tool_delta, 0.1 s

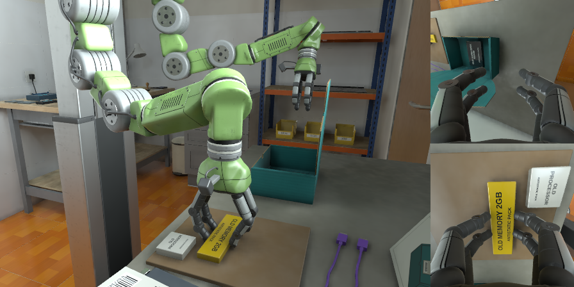R 18 314 512, 0 100 0, -93 0 37, 37, tips 18 -26 146, 18 27 147, -18 26 146, -18 -26 146. L 286 142 1009, -13 93 -35, 34 37 86, 55, tips 18 36 146, 18 -35 146, -18 -35 146, -18 35 146. Base. Camera 1189, 0 27 96, 100 -1 0

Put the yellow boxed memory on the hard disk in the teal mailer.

R495500457500500500485t500512496i500483495m500483495r500517495 L500500500500500500501t500500500i500500500m500500500r500500500 B500500500
